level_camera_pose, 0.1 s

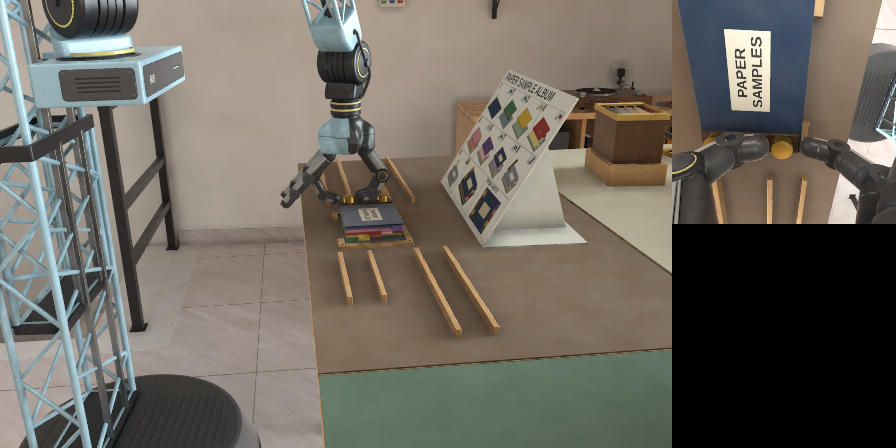R 11 406 1271, 0 100 0, -100 0 -8, 31, tips 0 -27 157, 30 125 156, 0 27 160, -30 125 157. Camera 448, -1 34 94, 100 3 0
R503602568500600500400500492031t500500500i500500500m500500500r500500500

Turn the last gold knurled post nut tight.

R503602569500600500403500476032t500498501m500501499
